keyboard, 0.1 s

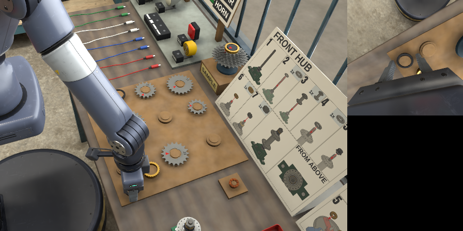R -55 809 425, 0 100 0, -22 0 97, 58. Base. Camera 828, 5 77 63, 100 -7 0

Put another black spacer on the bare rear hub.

> e1 x27
